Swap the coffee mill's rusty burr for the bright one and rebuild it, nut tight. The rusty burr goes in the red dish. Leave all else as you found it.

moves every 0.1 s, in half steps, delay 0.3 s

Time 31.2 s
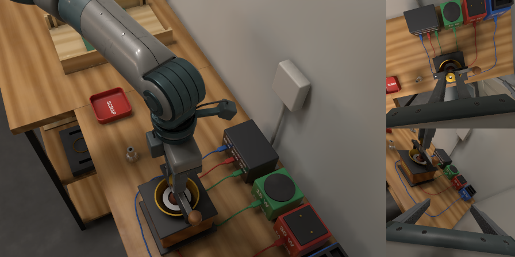C554 R512667276555563554583458463128e394647223 L496662336500600500535500406027e433582392

L498498499500442500500
L496498499500408500500
L496498501500384500500
L496498501500368500500
L496498501500364500500
L496498501500362500500
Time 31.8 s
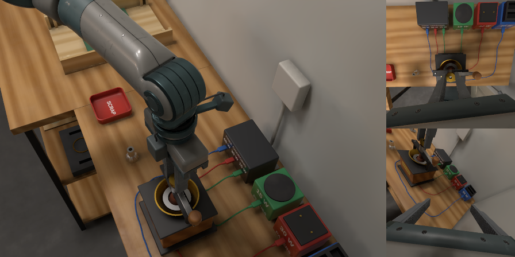C554 R512667276555563554583458463128e394647223 L496662336500600501560501420027e432584392

L496498501501362498500e489532487
L496498501501362498500
L496498501500362500500
L496498501500362500500
L496498501500362500500
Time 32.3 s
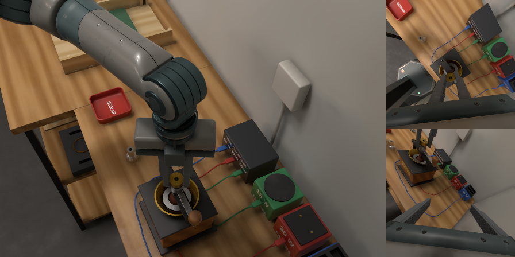C554 R512667276555563554583458463128e394647223 L496662336500600500600500508027e429592389

L496498501500362500500
L496498501500362500500
L494498500500362500500
L494498500500362500500e486538467
L494498500500362500500
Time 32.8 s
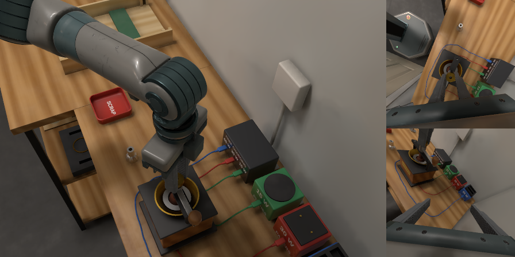C554 R512667276555563554583458463128e394647223 L496662336500600500544500590027e426600385

L494498498500362500500
L494498498500362500500
L494498498500362500500
L494498498500362500500e489534447
L494498498500362500500
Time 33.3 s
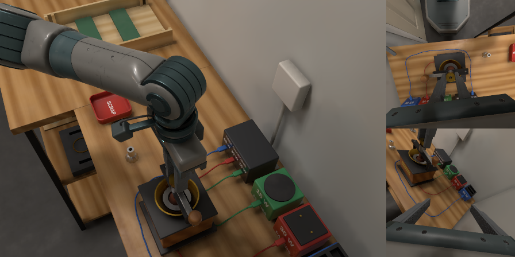C554 R512667276555563554583458463128e394647223 L496662337500600500445500583027e423609378

L496498499500362500500
L496498499500362500500
L496498499500362500500e493528434
L496498499500366500500
L496498499500382500500
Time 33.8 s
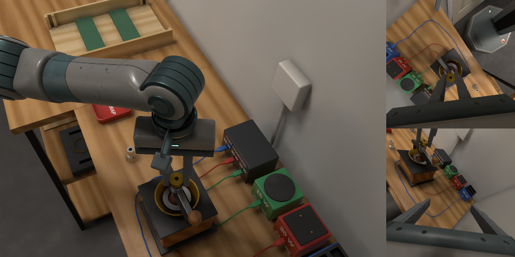C554 R512667276555563554583458463128e394647223 L496662337500600500400500505027e419617366

L496498499500404500500
L496498499500438500500
hold
hold
hold
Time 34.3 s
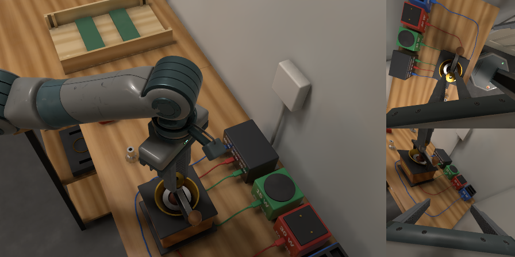C554 R512667276555563554583458463128e394647223 L496662337500600500446500416027e417623352

hold
L496498499500502500516
hold
hold
hold
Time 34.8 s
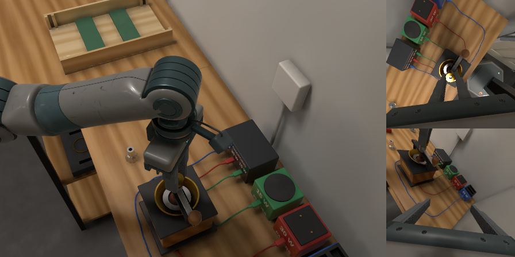C554 R512667276555563554583458463128e394647223 L496662337500600500458500409027e417623350

L500498500500526500500e505492520
L500498500500570500500
L499498502500610500500
L497498503500630500500e512474571
L496498501499636502500
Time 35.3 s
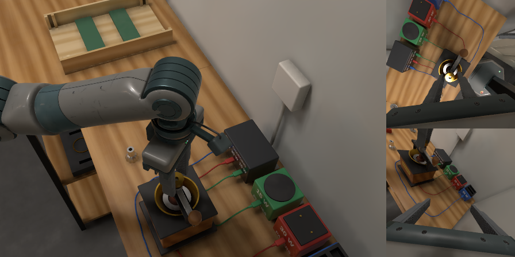C554 R512667276555563554583458463128e394647223 L496662336500600500450500413043e417623350

L498498501498638501500
L498498499498638501500
L498498499498638501500e517460562
L498496501498638499500
L496496501500638500500
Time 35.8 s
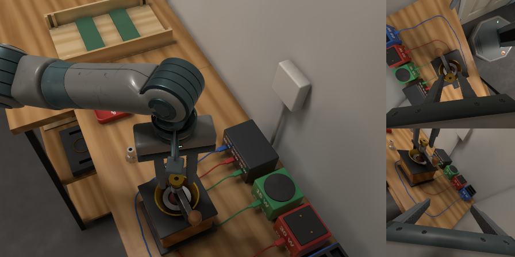C554 R512667276555563554583458463128e394647223 L496662336500600501400500493043e419618364

L496498501498638499500
L498498499499638502500
L498498499499636502500
L498498499499638502500
L498498499498638499500
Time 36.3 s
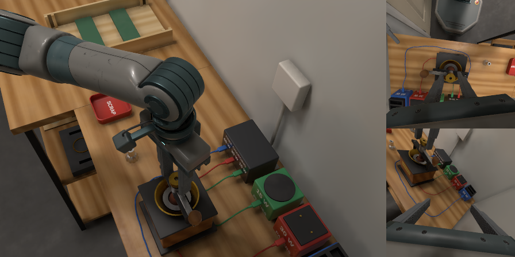C554 R512667276555563554583458463128e394647223 L496662336500600501443500582043e422610376

L498496501498638499500e518454534
L498496499500638500500
L498498501500638500500
L498498499500638500500
L498498499499638502500
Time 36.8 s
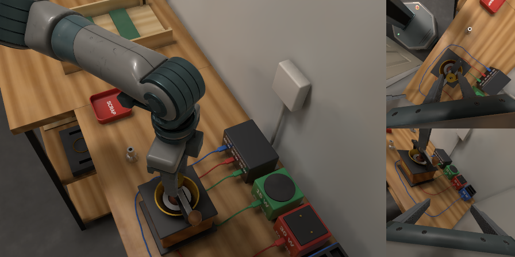C554 R512667276555563554583458463128e394647223 L496662336500600500542500591043e426601384

L498498499500638500500
L498498501500638500500
L498498501500638500500
L496496499500638500500
L498496499500638500500
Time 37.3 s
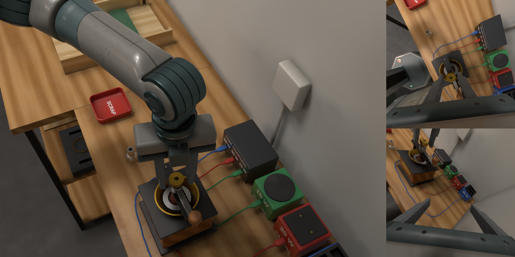C554 R512667276555563554583458463128e394647223 L496662336500600500600500509043e429592389

L498498499500638500500
L498498499499618502500
L498498499499582502500
L498498499500546500500
hold
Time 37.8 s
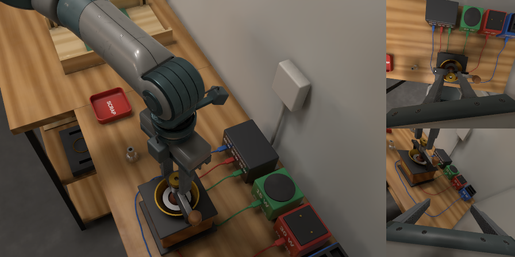C554 R512667276555563554583458463128e394647223 L496662336500600501559500419043e432585392

hold
hold
L498498501500500500460
L498498499500500500460
L498498501500500500473
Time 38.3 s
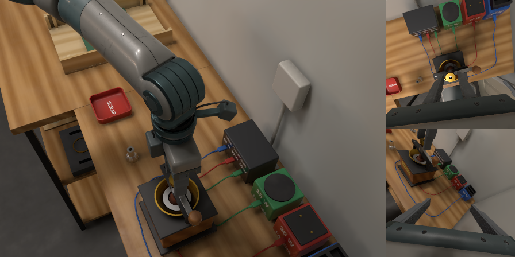C554 R512667276555563554583458463128e394647223 L496662336500600501533501406043e433583392

hold
L498498499500484500500
L498496499500460500500e501502498
L498496499500426500500
L498496499498398499500
L498496501500378500500
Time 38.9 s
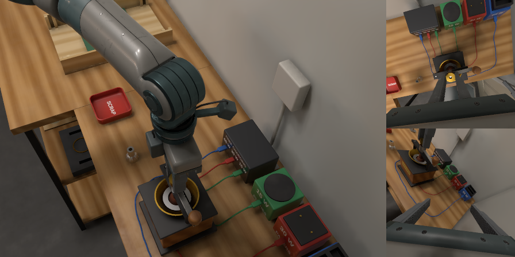C554 R512667276555563554583458463128e394647223 L496662336500600501537501407027e433583392

L498496501500370500500
L498496501500368500500
L496496501501368498500
L496496501501366498500
L496496501501366498500
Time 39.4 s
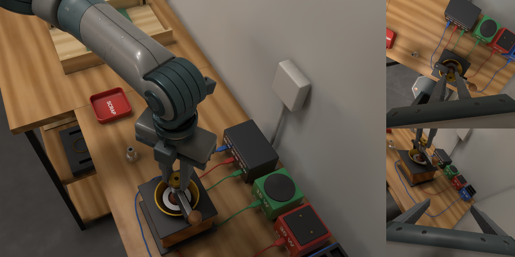C554 R512667276555563554583458463128e394647223 L496662336499600500589501454027e431587391

L496494501500366500500e490530483
L496494501500368500500
L496494501500368500500
L496494501500368500500
L494494500500366500500
